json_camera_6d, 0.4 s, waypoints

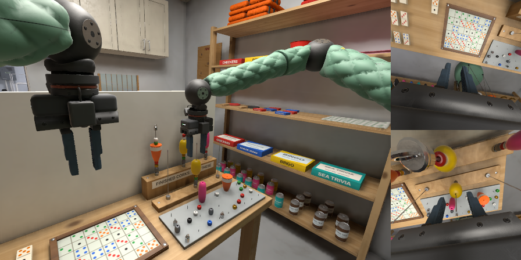R 4 78 663, -2 97 25, 77 -14 62, 49. L -193 61 324, -3 97 25, 77 -14 62, 24. Camera 401, 3 -97 -25
{"right": {"position": [0.004, 0.078, 0.663], "rotation": [-0.638, -0.206, 0.742, 0.770, -0.140, 0.623], "gripper": 0.049}, "left": {"position": [-0.193, 0.061, 0.324], "rotation": [-0.634, -0.207, 0.745, 0.773, -0.138, 0.619], "gripper": 0.024}}

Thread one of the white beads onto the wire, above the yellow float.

{"right": {"position": [0.007, 0.035, 0.653], "rotation": [-0.638, -0.208, 0.741, 0.770, -0.137, 0.624], "gripper": 0.049}, "left": {"position": [-0.193, 0.061, 0.324], "rotation": [-0.634, -0.205, 0.746, 0.773, -0.132, 0.621], "gripper": 0.024}}
